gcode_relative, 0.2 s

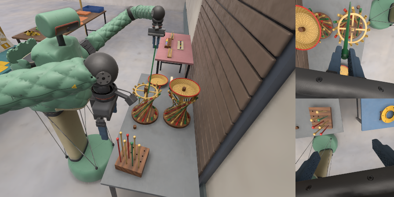R 496 -550 1447, 0 0 -100, 0 -100 0, 110. L 631 188 1426, 2 -13 -99, -97 24 -5, 15. Base. Camera 631 -890 1868, -2 75 -66, 100 8 5

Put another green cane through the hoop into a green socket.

T2 G91 G1 X-0.5 Y49.1 Z1.7 A-1.5 B1.4 C4.8 S7.5
